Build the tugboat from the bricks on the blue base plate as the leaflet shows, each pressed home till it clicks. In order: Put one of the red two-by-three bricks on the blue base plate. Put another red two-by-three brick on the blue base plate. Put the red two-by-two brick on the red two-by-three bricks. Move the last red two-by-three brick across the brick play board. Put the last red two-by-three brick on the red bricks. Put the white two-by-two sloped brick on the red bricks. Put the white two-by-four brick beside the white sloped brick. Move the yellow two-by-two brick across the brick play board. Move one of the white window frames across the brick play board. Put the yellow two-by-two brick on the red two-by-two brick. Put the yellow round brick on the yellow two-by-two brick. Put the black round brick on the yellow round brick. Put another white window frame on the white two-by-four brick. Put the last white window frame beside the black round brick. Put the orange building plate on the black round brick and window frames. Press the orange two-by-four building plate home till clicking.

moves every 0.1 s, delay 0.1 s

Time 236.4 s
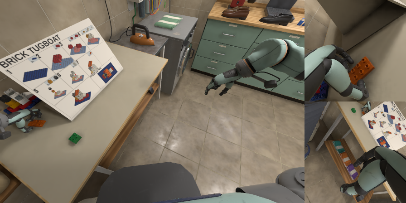C554 R565593328500600500400500507031t512509604i513569605m505537562e628547269 L369624308500600500492500400027t513488591i513434591m505464562e365541223

L501502499
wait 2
Lt501499500i500501501
Lt501495500i500505501
hold
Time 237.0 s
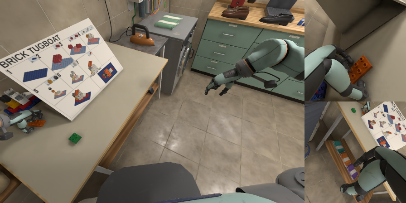C554 R565593328500600500400500507031t512509604i513569605m505537562e628547269 L369625308500600500492500400027t512488591i513433591m505464562e365543223

Li501505500
Li501505500
L499500498i501505500
Lt500503500i501505500
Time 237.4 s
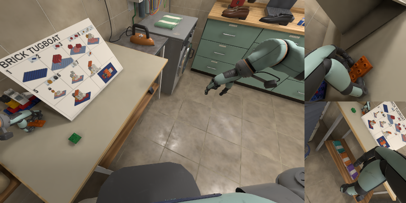C554 R565593328500600500400500507031t512509604i513569605m505537562e628547268 L369625308500600500492500400020t513483591i514437591m505464562e364543223

Lt500504500i500505500
Li500505500
Li500505500
Li501505500
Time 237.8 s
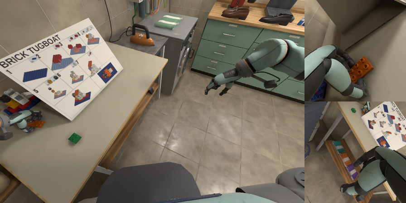C554 R565593328500600500400500507031t512509604i513569605m505537562e628547269 L369626308500600500492500400020t513486590i514443591m505464562e364543223

Lt500499500i500501500
Lt500496499i500502499m500500499
Lt500493499i500503498m500500497
hold
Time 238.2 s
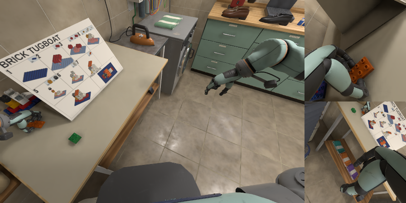C554 R565593328500600500400500507031t512509604i513569605m505537562e628547269 L369626308500600500492500400019t513485590i514445591m505464562e364543223

Lt500495499i501506498m500500497
Lm500500497
hold
Lm500500497
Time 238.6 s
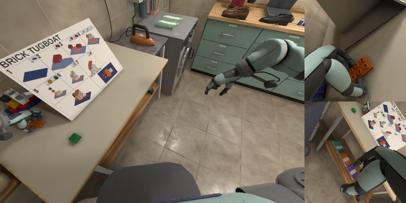C554 R565593328500600500400500507031t512509604i513569605m505537562e628547269 L369625308500600500492500400017t514483591i514443591m505463558e364543223

hold
L501493500
L501484499m500500498
L503470499496503503500
L506457499491508506500
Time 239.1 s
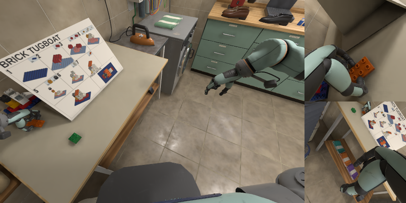C554 R565593328500600500400500507031t512509604i513569605m505537562e628547269 L369623308500600500492500400017t514482591i514443592m505463555e365539223

L502453502492509505500m500499498
L493454507496507502500
L481462515501507498500
L471473522506508495500
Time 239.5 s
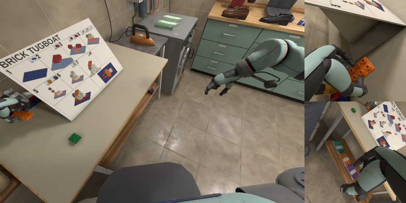C554 R565593328500600500400500507031t512509604i513569605m505537562e628547269 L368604309493599491481489402017t514482591i514443592m505463553e369524226

L465484527510509495500
L464492530511510497500
L466498531508509498500
L469501530504508500500
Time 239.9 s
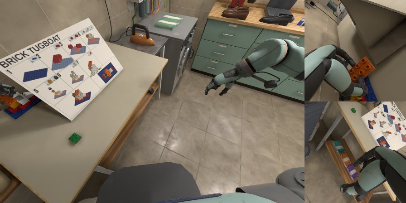C554 R565593328500600500400500507031t512509604i513569605m505537562e629547269 L355596322499600504467503406017t514482591i514443592m505462553e365545229

L474502527500507501500
L478502522496505501500
L484503515495503502500
L491505508496502502500
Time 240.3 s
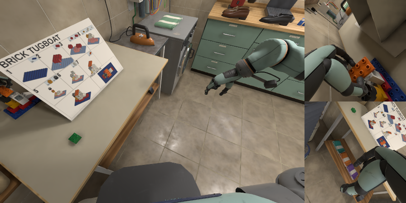C554 R565593328500600500400500507031t512509604i513569605m505537562e628547268 L343597333502600504457505410017t514482591i514443592m505462553e368558250

L496503502
L499500499499500501500
hold
hold
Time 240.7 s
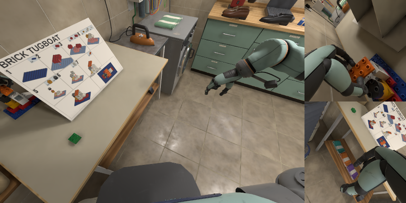C554 R565593328500600500400500507031t512509604i513569605m505537562e628546268 L340599335501600501454501411017t514482591i514443592m505462553e371558259

L500500500496499500500
L500502501492499499500
L500503502491499499500
L502502501491500499500e532477552
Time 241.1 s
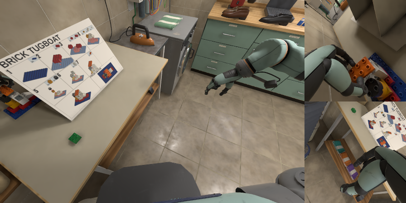C554 R565593328500600500400500507031t512509604i513569605m505537562e629547268 L340600336501600495455496411017t514482591i514443592m505462553e374557264

L504502499494500499500
L506503498497500500500e505499507
L501502497e497506497
Le498503498
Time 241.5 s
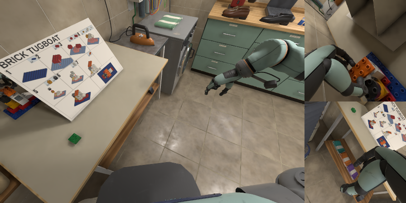C554 R565594327500600499400500507031t512509604i513569605m505537562e628546268 L340602336503599486455488411017t514482591i514443592m505462553e381552276

hold
hold
L503499499
L503500499499500501500
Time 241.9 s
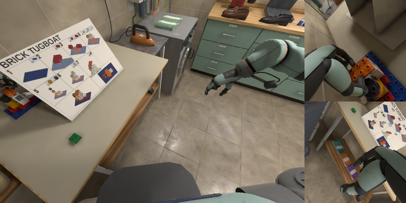C554 R565593328500600500400500507031t512509604i513569605m505537562e629547268 L340602336503599486455488411017t514482591i514443592m505462553e381553276

L502500498
L501500497
L501501498e506497509
L501501498e512492516
